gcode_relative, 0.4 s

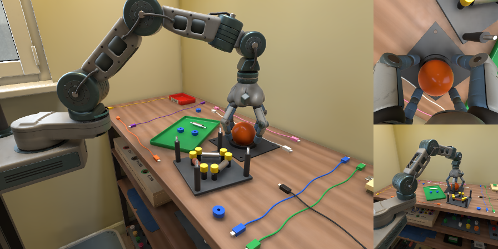R 596 -341 45, 0 0 -100, 8 100 0, 95, tips 0 -57 157, 57 0 158, 0 57 157, -57 0 157. Base. Camera 95 -787 345, 50 78 -38, 83 -55 -3

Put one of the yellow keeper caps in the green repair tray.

G91 G1 X0.1 Y-0.1 Z24.2 A0.0 B0.0 C0.0 S95.6
